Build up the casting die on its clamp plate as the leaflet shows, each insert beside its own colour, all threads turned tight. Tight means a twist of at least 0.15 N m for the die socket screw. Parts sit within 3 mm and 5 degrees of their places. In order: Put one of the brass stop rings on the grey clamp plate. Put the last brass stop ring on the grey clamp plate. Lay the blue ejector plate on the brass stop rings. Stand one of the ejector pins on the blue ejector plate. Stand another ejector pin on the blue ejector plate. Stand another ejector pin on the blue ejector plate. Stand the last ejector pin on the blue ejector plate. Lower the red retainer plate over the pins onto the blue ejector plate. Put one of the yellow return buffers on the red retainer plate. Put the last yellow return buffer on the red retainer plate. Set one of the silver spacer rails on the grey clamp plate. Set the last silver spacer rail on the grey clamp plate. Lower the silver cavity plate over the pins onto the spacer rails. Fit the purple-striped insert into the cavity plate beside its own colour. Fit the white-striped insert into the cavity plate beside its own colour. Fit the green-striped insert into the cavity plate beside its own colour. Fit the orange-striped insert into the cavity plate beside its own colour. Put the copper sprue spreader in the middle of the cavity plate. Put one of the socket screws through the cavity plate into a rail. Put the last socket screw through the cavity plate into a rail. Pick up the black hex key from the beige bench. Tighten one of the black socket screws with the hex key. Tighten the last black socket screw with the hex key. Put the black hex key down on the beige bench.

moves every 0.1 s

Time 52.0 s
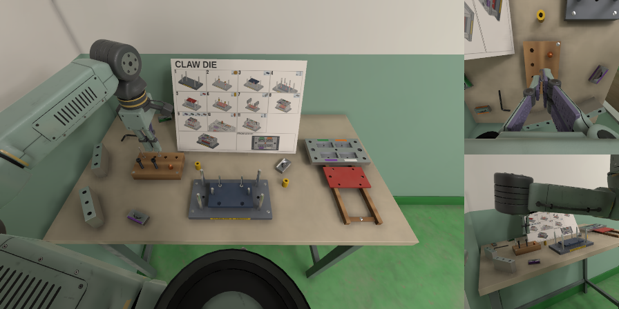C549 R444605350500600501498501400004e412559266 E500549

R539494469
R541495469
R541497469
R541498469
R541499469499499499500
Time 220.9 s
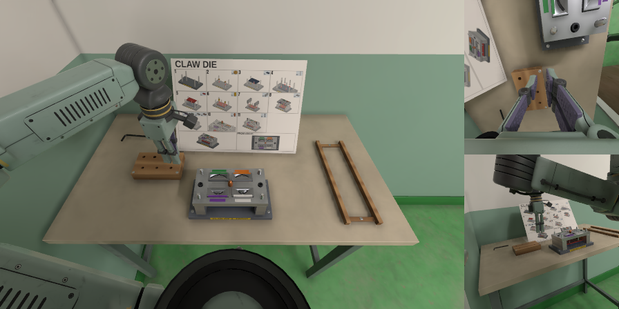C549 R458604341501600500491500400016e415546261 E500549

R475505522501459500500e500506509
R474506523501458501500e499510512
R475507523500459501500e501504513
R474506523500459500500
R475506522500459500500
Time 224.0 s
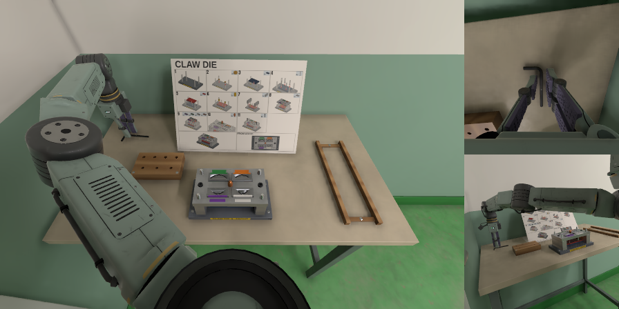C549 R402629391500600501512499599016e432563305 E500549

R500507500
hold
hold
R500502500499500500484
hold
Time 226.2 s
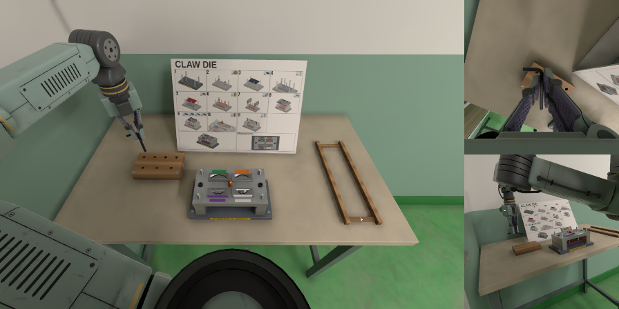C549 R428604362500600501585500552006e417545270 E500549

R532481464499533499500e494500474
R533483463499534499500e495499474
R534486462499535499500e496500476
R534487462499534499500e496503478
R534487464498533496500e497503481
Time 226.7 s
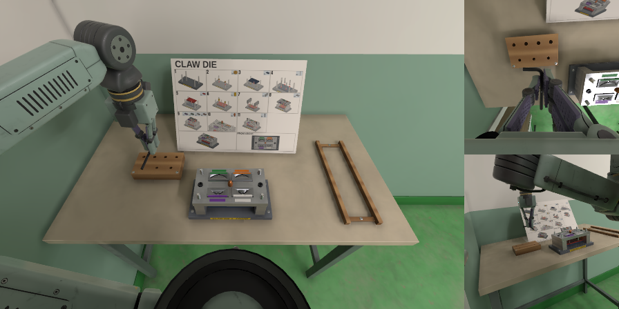C549 R447594339500600501599501485006e415545256 E500549

R533492467495528485500e496509487
R530497473489520474500
R525500479485513466500
R521502485482508463500e493530511
R519503488480504462500e495530513
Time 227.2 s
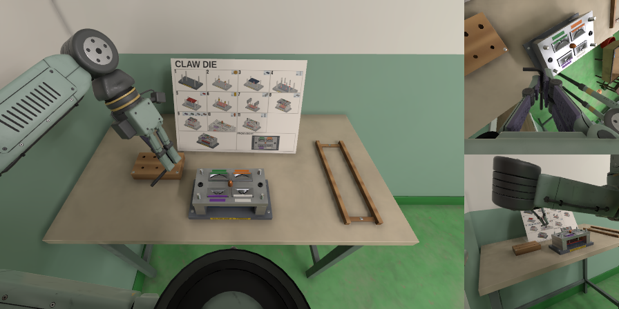C549 R463593325543587477577451458006e411556254 E500549

R517503491480502463500e495541515
R515504492480501463500e496552514
R513504493480501464500e499552509
R512505493481500466500
R511506494483500470500
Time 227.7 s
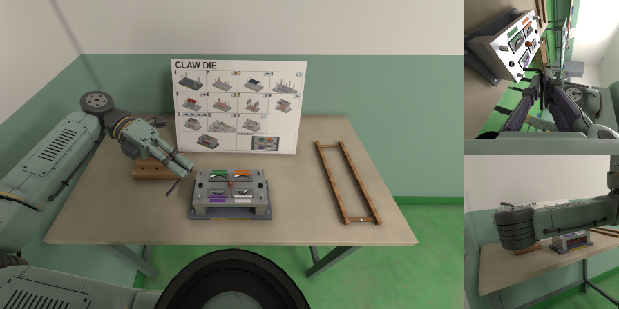C549 R470595321584528453524404486006e410583260 E500549

R508510495487500477500
R505513498492500486500
R502516499496500493500
R501516499
R500510500
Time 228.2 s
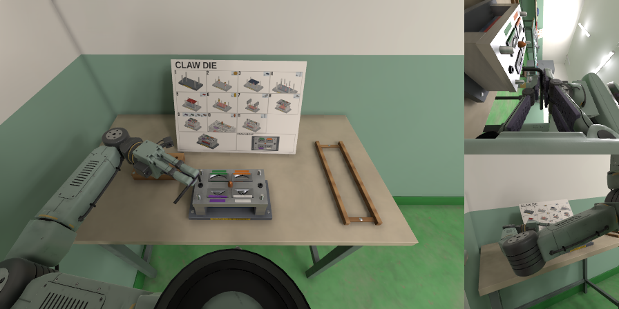C549 R473603319587499451499400500006e413598259 E500549

hold
R500500500
hold
hold
R500500500
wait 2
R500502501497500502500
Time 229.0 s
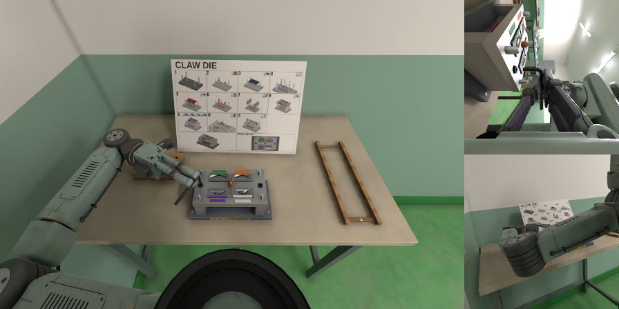C549 R473603319587500451500400500006e413598259 E500549

R500503502494501504500
R500503502492501504500
R500503501492500503500
R500503501496500502500
R500503500
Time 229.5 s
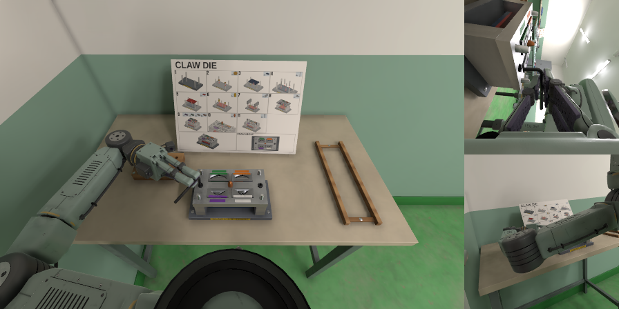C549 R473605320587499451505401511006e412596261 E500549

R501503500
hold
hold
R500502501
hold
R501502501502500499500e499498501
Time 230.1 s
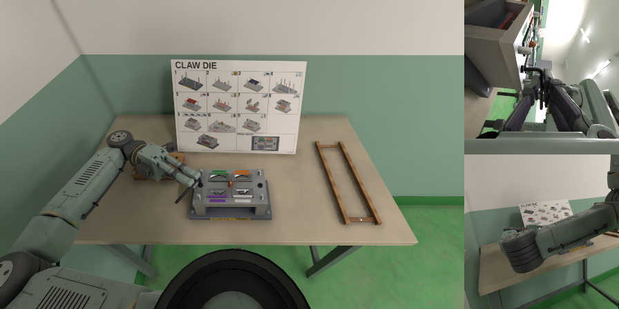C549 R473606320587499450506401511006e412597261 E500549

R500501499505500497500e500503500
R499502498507500496500
R499503498507500496500
R499503498506500497500
R499502499
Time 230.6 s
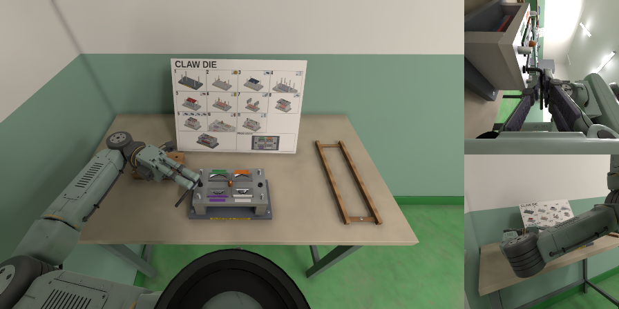C549 R473607320587500450500400500006e413599260 E500549

R500502500501500499500
hold
hold
R500501500500500501510
R500501500500500501508
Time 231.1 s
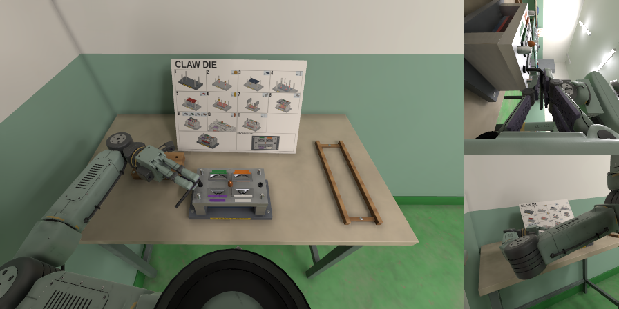C549 R473607319587499450498400499008e413600260 E500549

hold
hold
hold
hold
R499499501500500501500
R495498503503500505500
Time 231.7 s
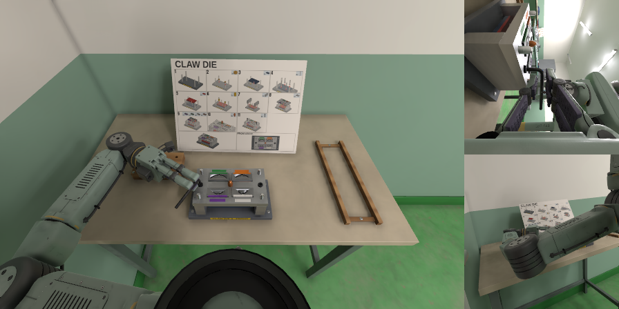C549 R472607320587500450499400499015e413600260 E500549

R491497505506500510500
R492490504508500515500
R495482503510500518500
R498479501511500518500
R499481500509500516500
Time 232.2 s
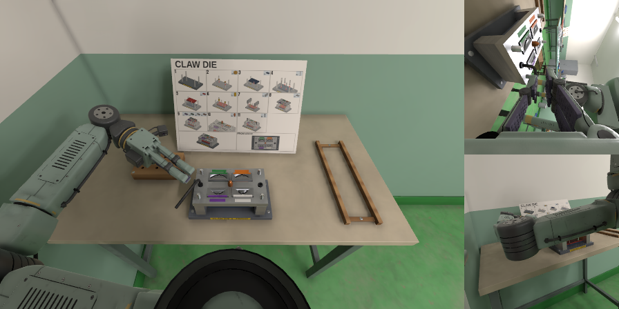C549 R469600321582531453527405483015e410585261 E500549

R500488500505499509500e498478497
Re499489497
R500500500500500500500
hold
hold
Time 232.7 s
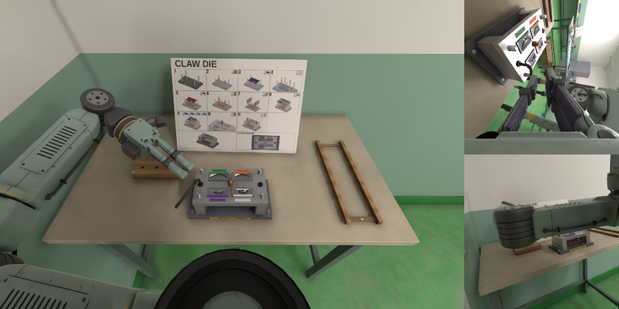C549 R469597321579540455535409479015e410578260 E500549

Re501517501
Re503532504
Re504532504
Re506532506
Re508534508
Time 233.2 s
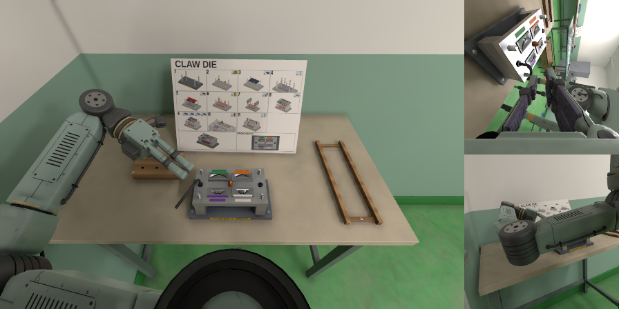C549 R469597321580540455535409479015e411592261 E500549

Re508529507
R501499499500498501540
R504494499502493504540e496492488
R506491499504485509540e491478473
R510492499505476515540e490474457
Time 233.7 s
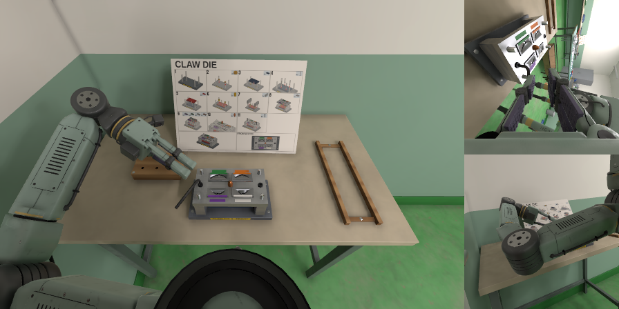C549 R471595321581547465543412481028e411595257 E500549

R513496498505469519540e493472447
R514498498503465522540e497467444
R513499498501463523539
R513500497498463522500
R513501497494463522500
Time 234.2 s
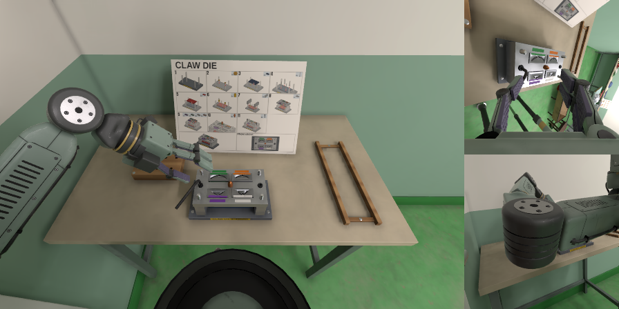C549 R478595320561578514576438518072e410575231 E500549

R513502496490463521500
R513502495488464519500e517425502
R513503495487465517500e514443523
R512505496487469514500e508464539
R508507497489477509500e502483538
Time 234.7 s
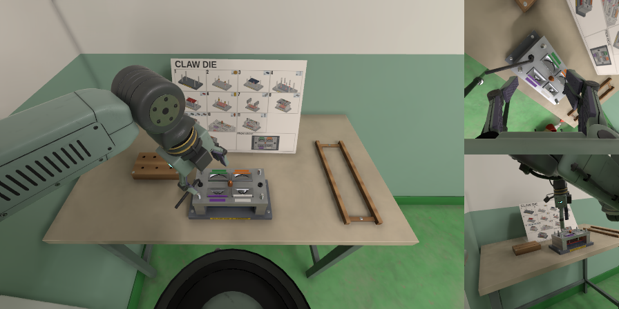C549 R485595318516597520561475575084e417540237 E500549

R505510498493486505500e498498528
R502515499497494502500e493513519
R501517499499498500500e491521513
R500510500e495514506
hold
